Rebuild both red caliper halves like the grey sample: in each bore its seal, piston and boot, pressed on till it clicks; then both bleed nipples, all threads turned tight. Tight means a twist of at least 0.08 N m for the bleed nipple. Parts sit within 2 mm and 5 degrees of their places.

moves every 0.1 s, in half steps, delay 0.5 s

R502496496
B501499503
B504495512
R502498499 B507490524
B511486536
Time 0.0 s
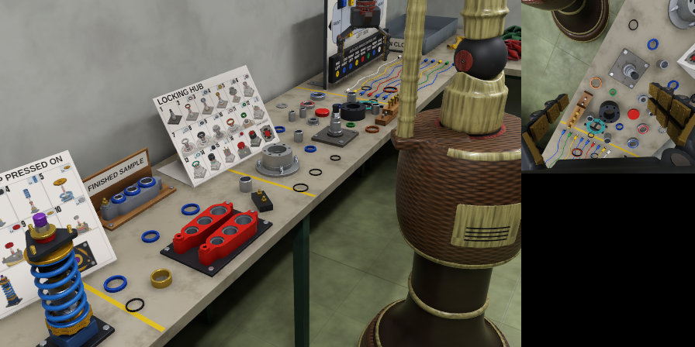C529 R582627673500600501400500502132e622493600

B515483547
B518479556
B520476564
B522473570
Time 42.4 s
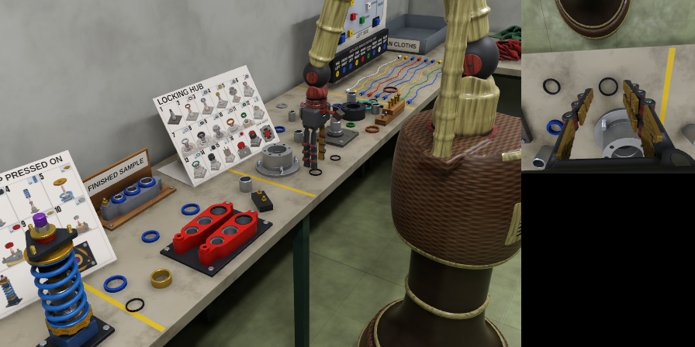C529 R536685610499600500442499419055e573518594

R506502499500500500460
hold
hold
hold
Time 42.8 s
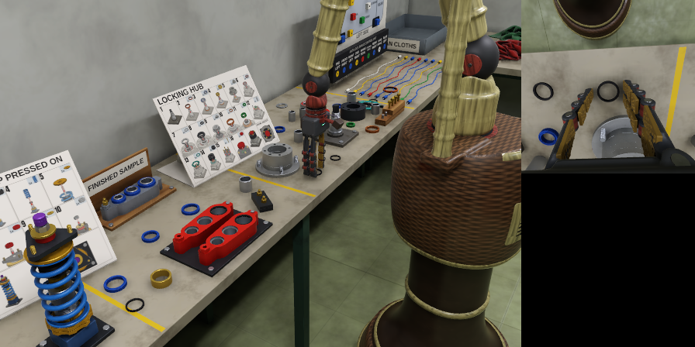C529 R536693610500600499442499419055e568525597

hold
hold
hold
hold
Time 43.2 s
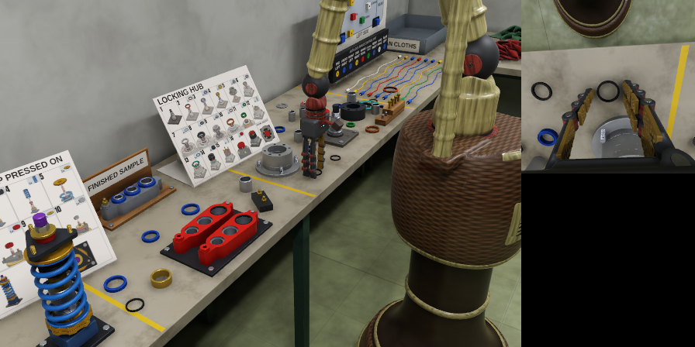C529 R536693610499600500442500419053e568525597

hold
hold
R503498498
R503488498
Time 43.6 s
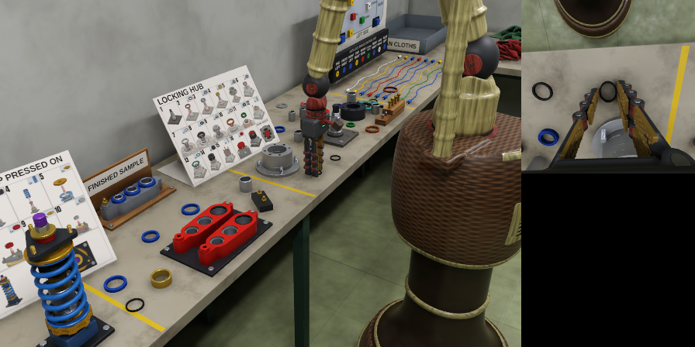C529 R536693610499600500442500419024e568525597

R503474498
R503454501
R503444501
R503460501
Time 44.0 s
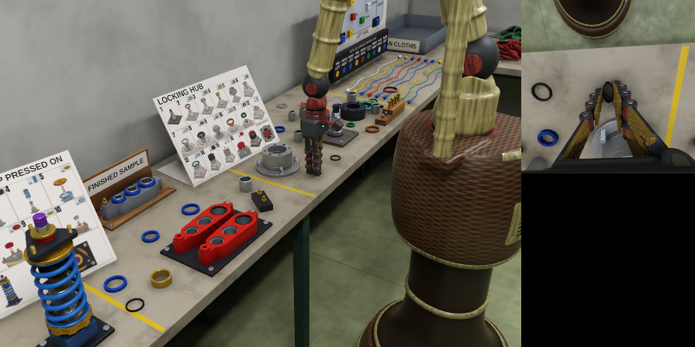C529 R536693610500600500442500419018e568525597

hold
hold
R500498500
R502492499
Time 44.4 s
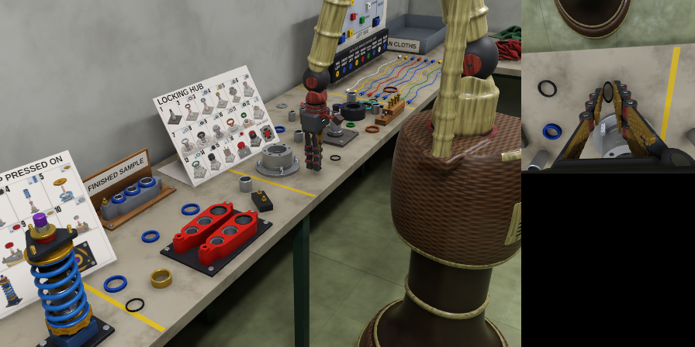C529 R536685610499600500442499419018e573519594

R500468496501508502500
R493446488501520502500
R474438469500530500500
R454444453499534498500
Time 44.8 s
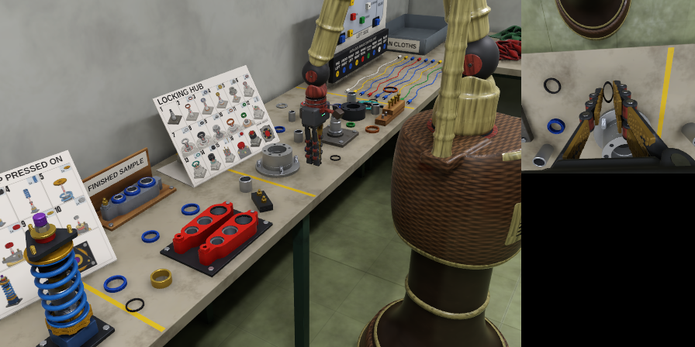C529 R536684610500600500442500419018e574518594

R439464439499536498500
R432484432497536499500
R431496430498536501500
R434498431498536501500
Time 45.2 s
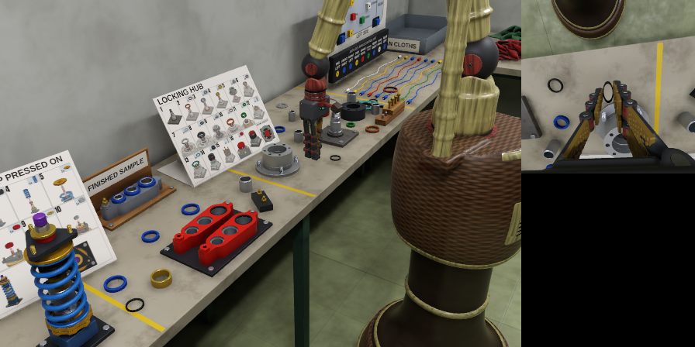C529 R533675606499600500431499427018e578512589

R434498428498536501500
R433498429499536503500
R431498430499536503500
R433498429498536501500
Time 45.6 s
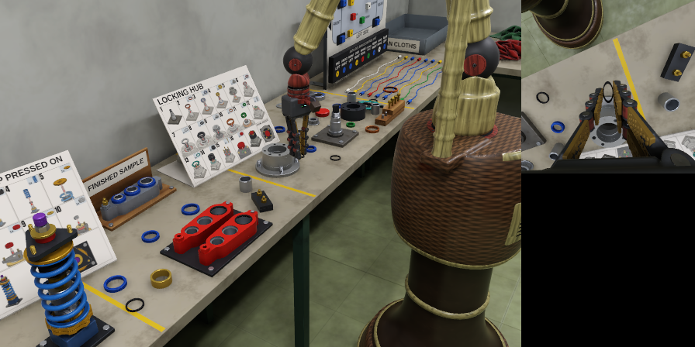C529 R518670592500600500414500448018e574512581

R433498429498536501500
R432498432498536501500
R432496432499536503500
R433496429499536503500
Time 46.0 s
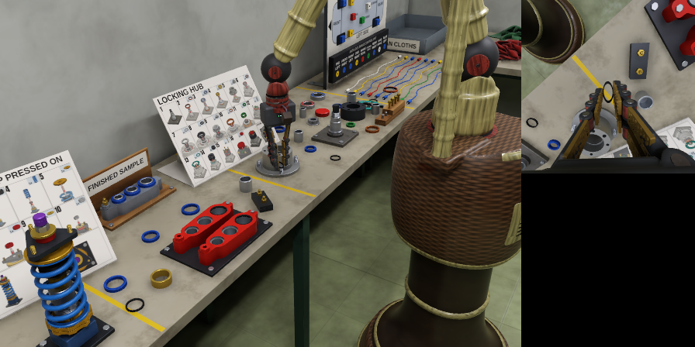C529 R503670577500600501404500473018e566516573

R434498428498536501500
R431496430498536501500
R432496432499536503500
R433496429499536503500
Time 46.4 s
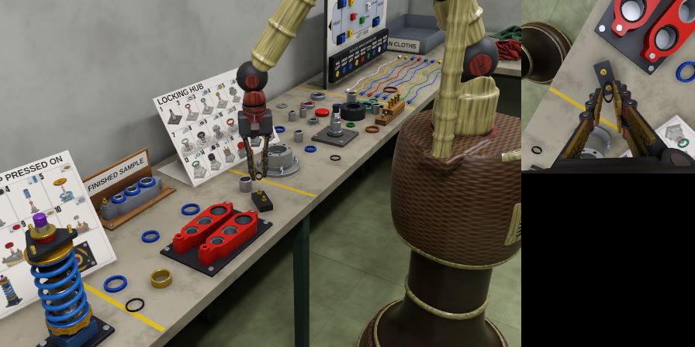C529 R487670561500600500400500501018e558522565

R433500429499536503500
R435506432499534503500
R449518447498530501500
R465526463498524501500
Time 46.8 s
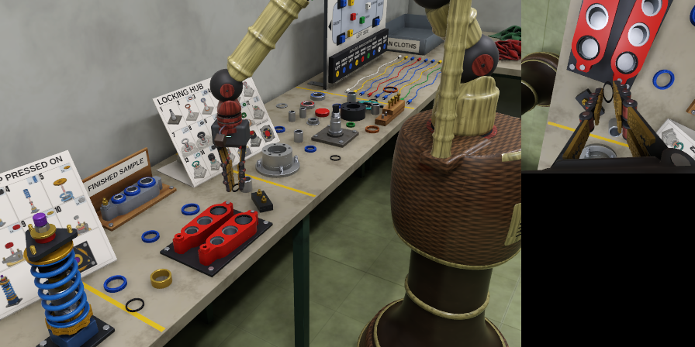C529 R472670546500600500404500528018e550530557

R483522480499516503500
R496512493499508503500
R503502501
hold
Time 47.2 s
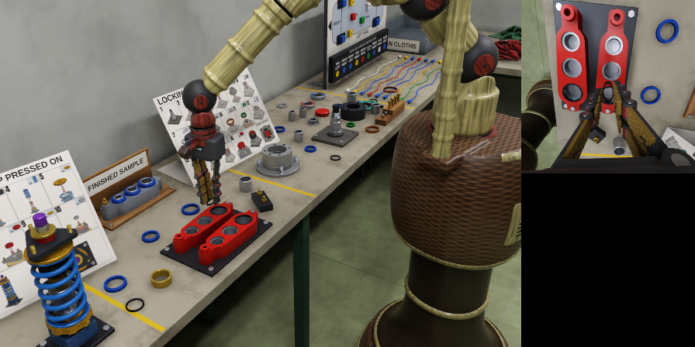C529 R458673532500600500414500551018e542541549

R503498501
Re488506496
hold
hold
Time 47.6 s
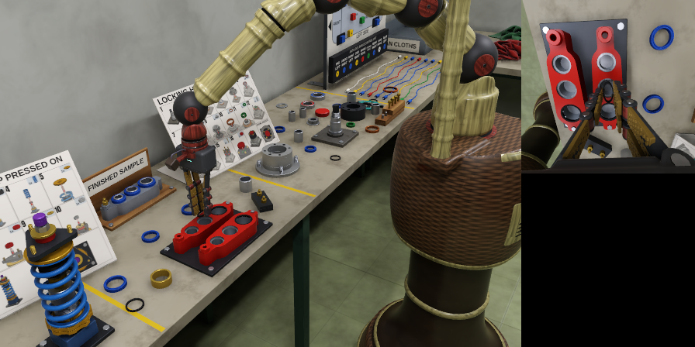C529 R455677529500600500418500558018e540545548

R504506500
R504514500
R502518499
R502512499
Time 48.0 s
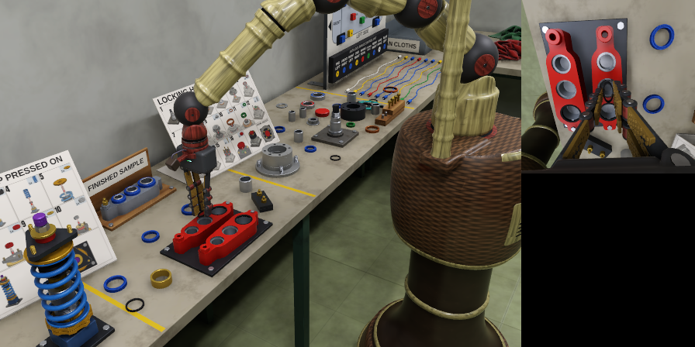C529 R455677529499600500418500558018e539545548

R503506501
R504502500498500501525
hold
hold
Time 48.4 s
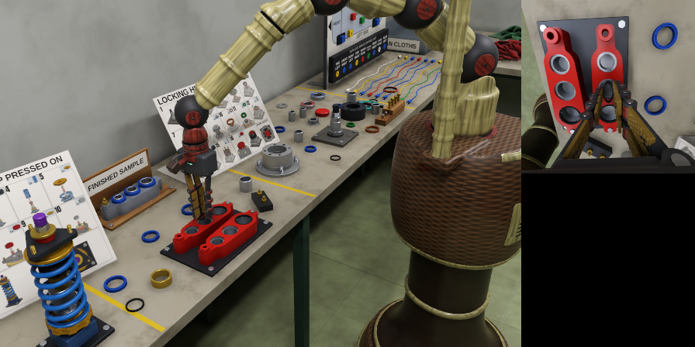C529 R455680529500600500418500558018e538547547

hold
hold
hold
R503496501
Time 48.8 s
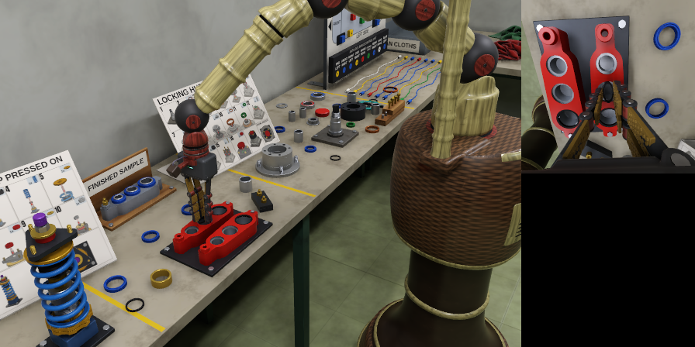C529 R455682529499600499418500558019e538548547

hold
hold
R503492501
R503488501
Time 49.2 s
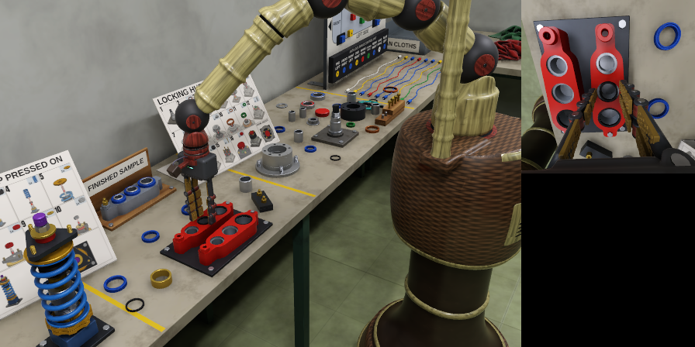C529 R455682529499600499418500558043e538548548

R502488499
hold
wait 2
R503496501501500502484
hold
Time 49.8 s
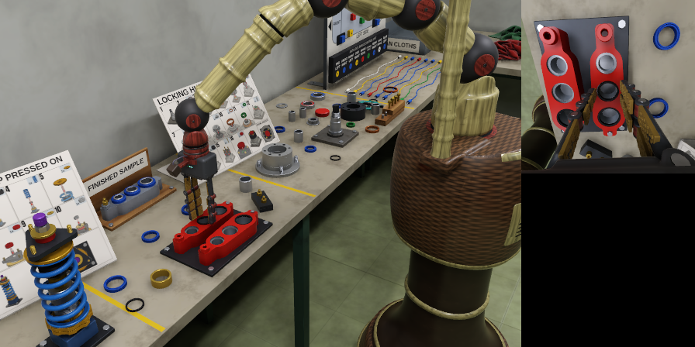C529 R455681529499600499418500558043e538547548

hold
hold
hold
hold
R504498500
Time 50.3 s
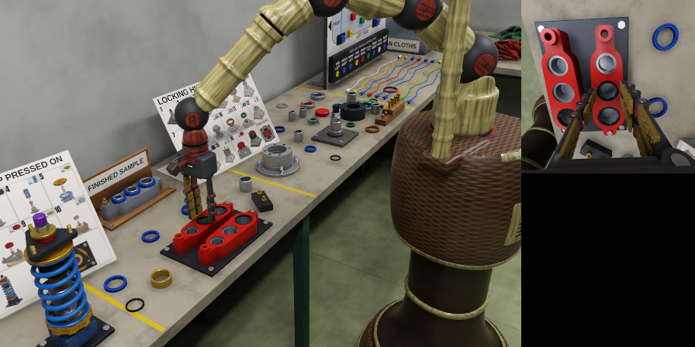C529 R455681529499600500418499558043e538547547

R504504500
R503508501
R503512501
R503516501
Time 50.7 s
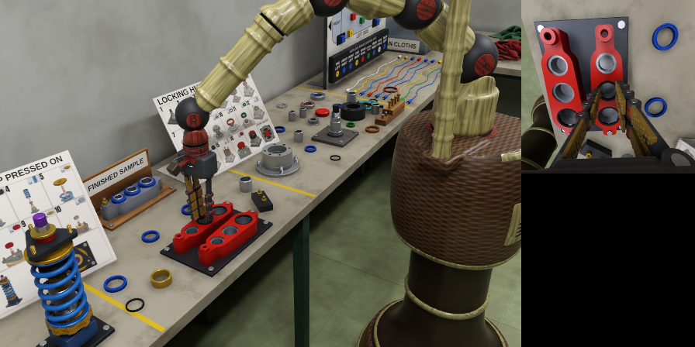C529 R455681529499600500418499558027e538547547

R503522501
R503524501
hold
R503516501500500500503
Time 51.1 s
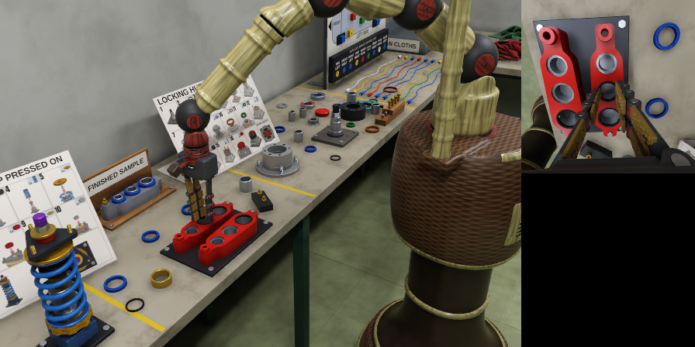C529 R455682529499600499418499558027e538548547

R503500501
R504476500500500500526
R504446500
R506438501
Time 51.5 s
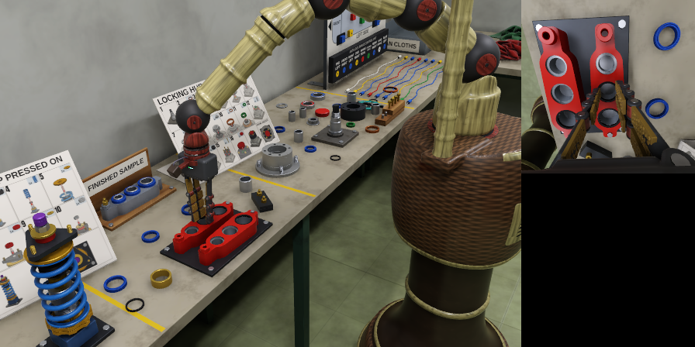C529 R455682529499600499418499558028e537550547

R507462500
hold
hold
R500498500
